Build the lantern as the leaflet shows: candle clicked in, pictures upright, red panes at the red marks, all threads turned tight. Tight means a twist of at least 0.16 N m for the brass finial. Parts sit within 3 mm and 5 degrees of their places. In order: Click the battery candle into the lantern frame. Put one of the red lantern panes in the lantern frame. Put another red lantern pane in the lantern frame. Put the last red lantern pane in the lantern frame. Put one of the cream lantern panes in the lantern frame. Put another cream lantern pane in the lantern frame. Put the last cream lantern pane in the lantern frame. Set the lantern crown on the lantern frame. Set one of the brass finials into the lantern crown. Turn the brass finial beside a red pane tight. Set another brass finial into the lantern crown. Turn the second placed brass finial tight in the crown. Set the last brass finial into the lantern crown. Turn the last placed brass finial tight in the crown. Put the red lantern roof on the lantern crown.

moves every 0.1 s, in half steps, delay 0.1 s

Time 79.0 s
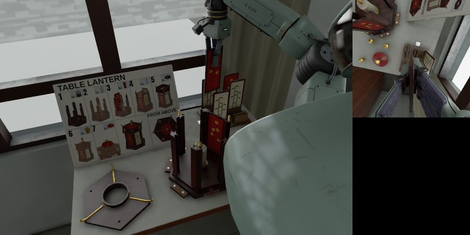C538 R527589436500600500447500585004e584567378

R461470407500464500500
R461482405498466499500
R458488402498464499500
R458494402498464499500
R458498402498464501500
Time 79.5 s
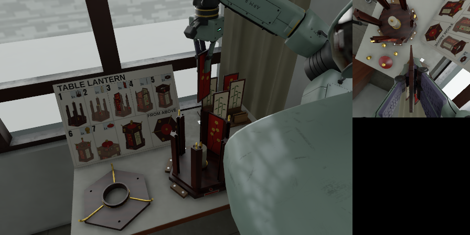C538 R516582411500600502422499562004e587563374

R455500403496466501500
R450500406496464499500
R442498412498464499500
R435498423498466501500
R440500455498474501500e455490512
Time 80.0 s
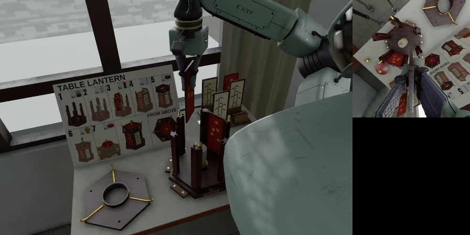C538 R503582387501600501406500534004e584562375

R449502483498480501500
R470502497
hold
R500500500502500501500
R500500500
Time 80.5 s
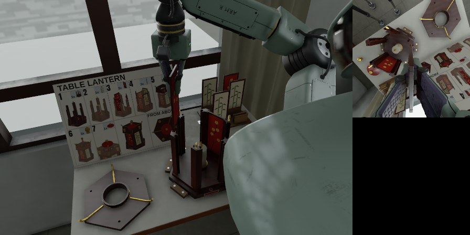C538 R494582383500600500403500523004e575560378

R498502499
R498512501
R499522502
R500536500
R500550500
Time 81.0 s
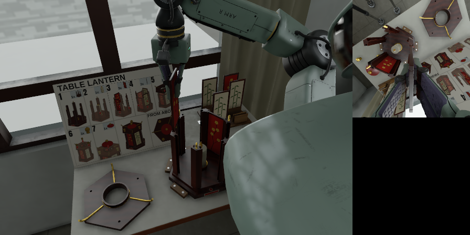C538 R494585383500600500403500523004e575561378

R500572500
R500592500
R500602500
R500606500
R500600500
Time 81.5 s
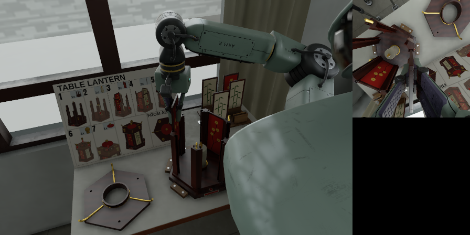C538 R494608383500600500403500522004e580571382

R500590500e516536509
R500568500
R500546500
R500522500
hold
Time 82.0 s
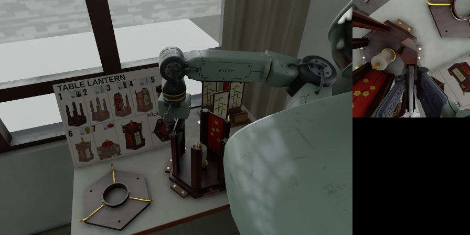C538 R494627383500600500403500523004e583580385

hold
R500504500500500500516
hold
hold
hold
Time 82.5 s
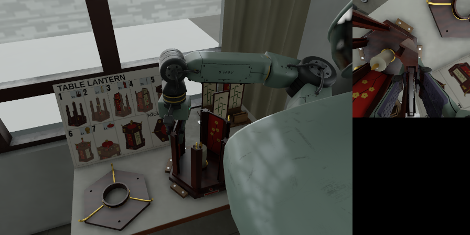C538 R494627383500600501403500523016e583581385

hold
hold
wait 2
R500466500
R500430500
R501406498
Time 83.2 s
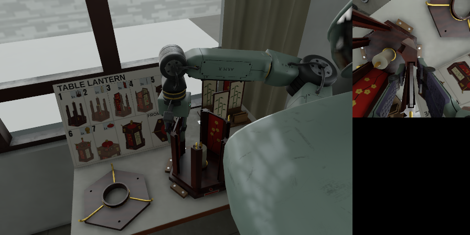C538 R494622384500600501403500523022e583580385

R503400505
R514406525
R526418547498502499500
R538444570498514499500
R545468586500524500503
